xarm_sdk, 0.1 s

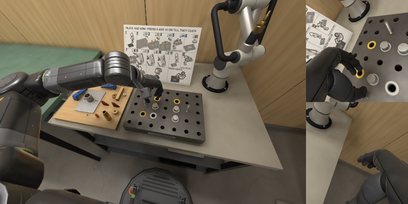R 348 -423 241, 0 0 -100, 99 -17 0, 96, tips 15 -12 123, 21 106 124, 4 106 125, -13 107 122, -28 104 102. L 450 93 113, 0 1 -100, -78 63 1, 33, tips 15 -23 125, 24 -70 125, 6 -71 125, -10 -41 59, -22 -41 53. Base. Head 12 44. Camera 153 15 494, 58 15 -80, 20 -98 -4
right.set_servo_cartesian([348.3, -422.7, 240.8, 180.0, -0.1, 80.1])
right.set_gripper_position(850)
right.move_thumb(15.0, -12.0, 123.1)
right.move_index(21.1, 105.6, 124.2)
right.move_middle(4.0, 106.3, 125.3)
right.move_ring(-12.5, 106.7, 121.6)
right.move_little(-28.1, 104.4, 102.2)
left.set_servo_cartesian([450.5, 93.3, 113.3, 179.5, 0.6, -129.0])
left.set_gripper_position(289)
left.move_thumb(15.1, -23.1, 124.6)
left.move_index(24.3, -70.3, 125.1)
left.move_middle(5.6, -71.2, 125.3)
left.move_ring(-9.8, -40.9, 59.3)
left.move_little(-21.9, -40.5, 52.6)
base.move(0.0, 0.0, 0.0)
head.move(12.0, 44.0)

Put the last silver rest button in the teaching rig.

right.set_servo_cartesian([348.2, -422.2, 241.1, 179.9, 0.0, 80.1])
right.move_thumb(14.9, -12.0, 123.1)
left.set_servo_cartesian([474.0, 146.1, 128.7, 179.0, -0.4, -112.5])
left.set_gripper_position(295)
left.move_thumb(15.3, -22.6, 124.6)
left.move_index(24.3, -70.7, 125.1)
left.move_middle(6.6, -71.2, 125.3)
left.move_ring(-9.8, -40.6, 64.5)
left.move_little(-20.9, -39.5, 58.6)
base.move(0.0, -0.1, 0.0)
